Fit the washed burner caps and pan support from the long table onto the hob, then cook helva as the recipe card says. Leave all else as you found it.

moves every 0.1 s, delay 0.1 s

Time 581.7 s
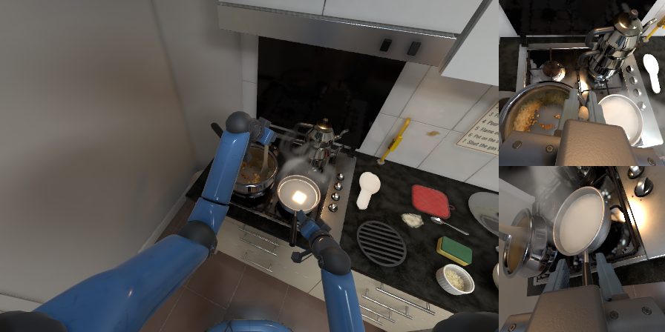C550 R549679341493557582576556467042e554650213 L521638405546569555577500436014e468629303 E500550

L486499533
L479499531
L472499528
L468499523
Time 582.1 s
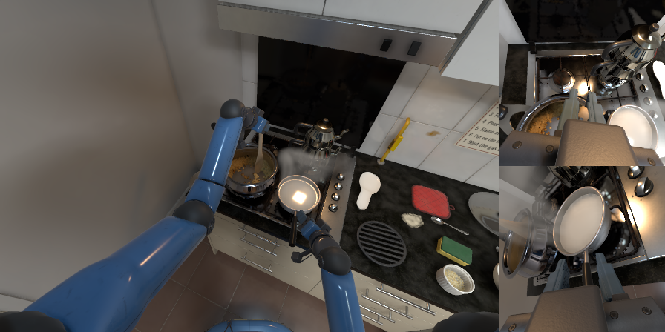C550 R549679341493557582576556467042e554650213 L513638418546569555577500436014e465621312 E500550

L466499515
L466499509
L467500500
L470500493
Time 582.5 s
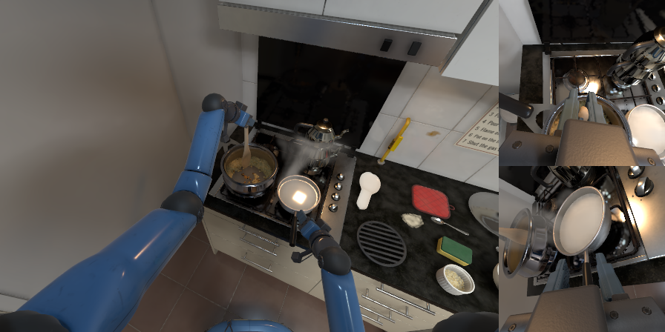C550 R549679341493557582576556467042e554650213 L498638423547569555577500436014e458620314 E500550

L477500485
L484499479
L493500475
L501500472
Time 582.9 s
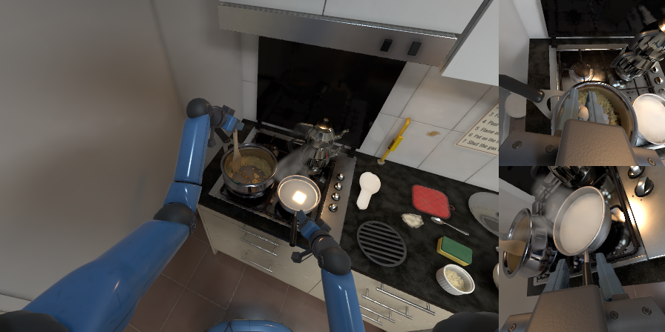C550 R550679341493557582576556467042e554650213 L491638413546569556577500436014e454627308 E500550

L509500472
L515499474
L520499479
L524500483
